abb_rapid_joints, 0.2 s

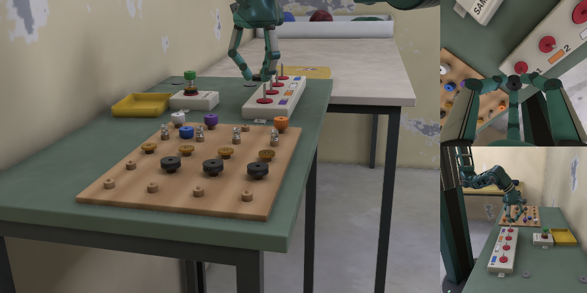R joints 20 1 109 31 -83 131, 421 -60 95, 0 1 -100, -84 -54 -1, 27, tips 0 -21 153, 19 11 152, -19 11 152. Torso joints 828. Base. Camera -68 785 292, 54 -77 -34, -83 -56 -4
MoveAbsJ [19.6,0.6,108.6,31.2,-83.0,131.3], vmax, fine, tool0;
g_MoveTo 26.7;
Set_thumb [0.0,-21.0,152.5];
Set_index [19.2,11.1,152.3];
Set_middle [-18.9,10.9,152.3];
Set_torso [828.2];
Set_base [0.0,0.0,0.0];

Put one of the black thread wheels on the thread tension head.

MoveAbsJ [21.8,0.9,107.8,30.4,-82.1,131.5], vmax, fine, tool0;
g_MoveTo 12.1;
Set_thumb [0.0,-17.7,151.4];
Set_index [14.6,8.3,150.5];
Set_middle [-14.3,8.1,150.4];
